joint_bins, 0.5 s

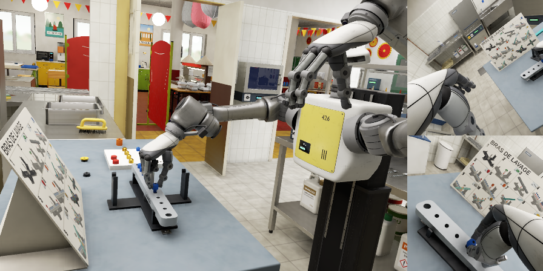R joints 78 26 -65 90 48 -81 67, 733 55 84, 0 0 -100, 98 19 0, 4, tips 16 36 134, 17 64 135, 7 48 68, -12 47 60. L joints 65 88 -13 112 91 -103 40, 539 439 386, 0 0 -100, -100 0 0, 104, tips 9 10 133, 25 -112 135, 7 -113 135, -11 -113 131. Torso joints 650. Base. Camera 964 911 440, -39 -89 -23, -92 38 9

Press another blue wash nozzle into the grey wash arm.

127 127 127 127 127 129 128 0 128 129 128 128 128 128 128 128 128 128 128 128 128 128 128 128 128 128 128 255 128 128 128 128 128 128 128 128 128 128 128 128 128 128 128 128
